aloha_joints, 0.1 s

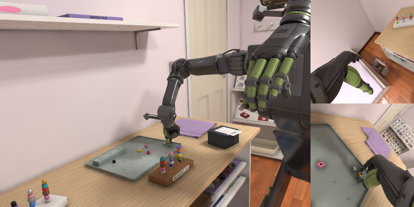R joints 79 76 -118 107 -110 91 -5, 265 -484 23, 0 -1 -100, -74 -67 0, 11, tips 15 28 124, 15 66 126, 6 43 74, -10 40 66, -21 39 60. L joints 81 42 -41 105 60 -110 43, 509 227 403, 0 0 -100, -100 0 0, 96, tips 15 12 123, 21 -106 124, 4 -106 125, -13 -107 122, -28 -104 102. Torso joints 444. Base. Camera 933 502 511, -51 -83 -22, -84 53 -7
[1.412, 0.733, -0.720, 1.830, 1.055, -1.912, 0.754, 1.00, 0.015, 0.012, 0.123, 0.021, -0.106, 0.124, 0.004, -0.106, 0.125, -0.013, -0.107, 0.122, -0.028, -0.104, 0.102, 1.384, 1.330, -2.066, 1.860, -1.918, 1.586, -0.082, 0.12, 0.015, 0.028, 0.124, 0.015, 0.066, 0.126, 0.006, 0.043, 0.074, -0.010, 0.040, 0.066, -0.021, 0.039, 0.060, 0.444, 0.000, 0.000, 0.000]

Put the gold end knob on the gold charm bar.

[1.412, 0.733, -0.720, 1.830, 1.055, -1.912, 0.754, 1.00, 0.015, 0.012, 0.123, 0.021, -0.106, 0.124, 0.004, -0.106, 0.125, -0.013, -0.107, 0.122, -0.028, -0.104, 0.102, 1.382, 1.330, -2.066, 1.858, -1.919, 1.583, -0.083, 0.10, 0.015, 0.031, 0.124, 0.015, 0.063, 0.126, 0.006, 0.043, 0.074, -0.010, 0.040, 0.066, -0.021, 0.039, 0.060, 0.444, 0.000, 0.000, 0.000]
